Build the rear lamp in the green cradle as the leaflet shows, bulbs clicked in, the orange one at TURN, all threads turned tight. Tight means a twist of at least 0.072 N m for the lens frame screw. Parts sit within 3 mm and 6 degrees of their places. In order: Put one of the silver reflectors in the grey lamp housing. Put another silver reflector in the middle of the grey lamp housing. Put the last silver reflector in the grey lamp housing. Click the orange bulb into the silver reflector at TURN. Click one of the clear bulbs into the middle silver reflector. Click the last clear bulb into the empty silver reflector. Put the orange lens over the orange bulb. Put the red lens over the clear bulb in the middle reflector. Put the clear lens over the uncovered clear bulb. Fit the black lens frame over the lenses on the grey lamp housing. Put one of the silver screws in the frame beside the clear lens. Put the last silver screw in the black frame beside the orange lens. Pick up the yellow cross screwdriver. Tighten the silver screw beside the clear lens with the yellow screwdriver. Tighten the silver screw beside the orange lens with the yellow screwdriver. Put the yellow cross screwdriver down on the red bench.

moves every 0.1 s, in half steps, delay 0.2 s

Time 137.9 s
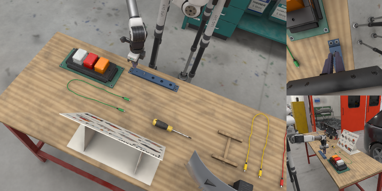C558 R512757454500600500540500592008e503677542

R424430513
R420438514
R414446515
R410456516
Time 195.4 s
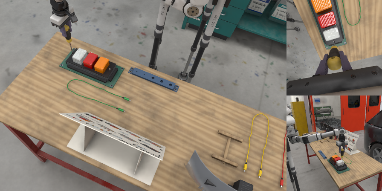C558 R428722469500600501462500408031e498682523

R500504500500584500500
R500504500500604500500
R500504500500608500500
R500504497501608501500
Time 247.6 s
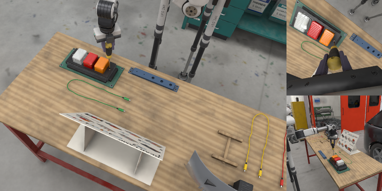C558 R480721448500600499589500546031e504668535

R500500500501394499500e487534496
R500500500499394499500
R500500500499392499500
R500500500500392500500
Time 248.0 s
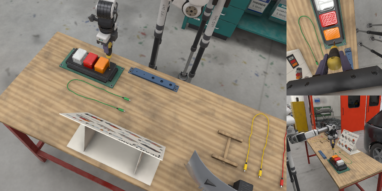C558 R479722448501600500521500598031e501676535

R501500499500394500500
R500500500500394500500e499504499
R500500500500394500500e503492503
R499498501500394500500
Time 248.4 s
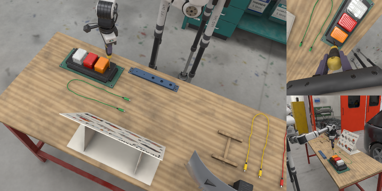C558 R480722448501600501444500583031e500680534

R500500500500394500500
R500500500499394499500e500498500
R500500500500392497500e503490503
R500500500499394499500
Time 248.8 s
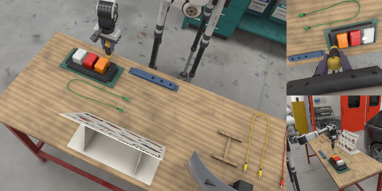C558 R479722448500600501402500518031e500680534

R500500500500394500500e500500500
R500500500500394500500e503490500
R500500500500394500500
R500500500500392500500
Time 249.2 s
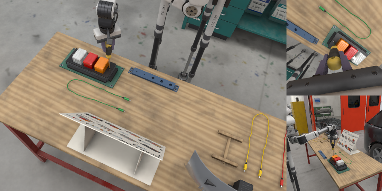C558 R479722448500600501413500450031e500680534

R499500499501392499500e501494501
R500500500501394499500
R500498500499394499500
R500500500499400499500
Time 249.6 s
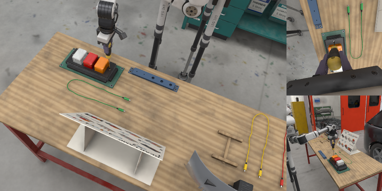C558 R479722448499600501485500401031e500680534

R500506500500438500500
R500510500501486501500
R501508499500540500500e503488500
R500506500499582499500
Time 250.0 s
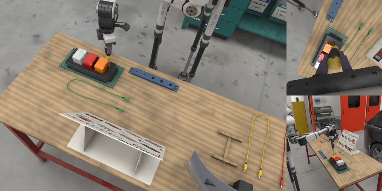C558 R479722448499600500531501405031e499683534

R500506500499600499500
R499506499500604500500
R501506499500606500500
R501506499499606501500
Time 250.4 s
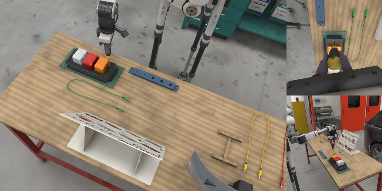C558 R479722448499600501465500406031e501678534

R501506499499606501500e504488501
R499506499500606500500
R499506499500606500500
R500506500499604501500
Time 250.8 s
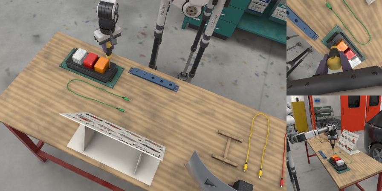C558 R479722448500600501409500458031e502674534

R500506500499604501500
R500506500499606501500e506486503
R500506497499606501500e499504501
R500506497500606500500
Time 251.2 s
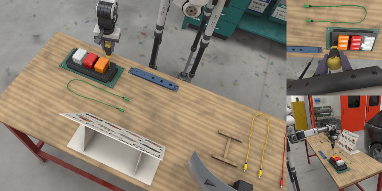C558 R479722448500600501403500524031e503670534

R499506499500606500500e499506501
R500506500499598501500e496514504
R500506500499564501500
hold
